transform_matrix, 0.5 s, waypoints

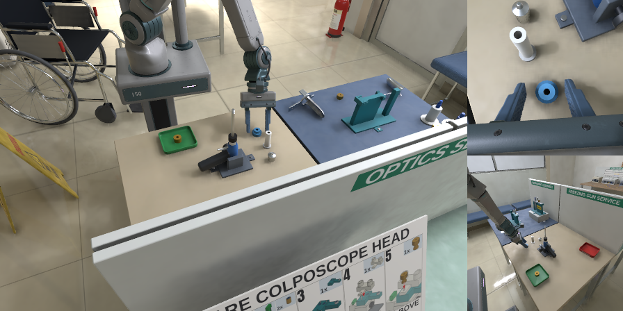R 467 308 24, 50 -10 -86, -19 -98 1, 52. Base. Camera 1160 16 676, -66 20 -72, 28 96 1
matrix: 0.847 -0.190 0.497 0.467 -0.159 -0.982 -0.104 0.308 0.508 0.009 -0.861 0.024; gripper: 0.052
base: 0.000 0.000 0.000

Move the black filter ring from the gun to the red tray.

matrix: 0.846 -0.190 0.498 0.487 -0.160 -0.982 -0.104 0.247 0.508 0.008 -0.861 0.100; gripper: 0.044
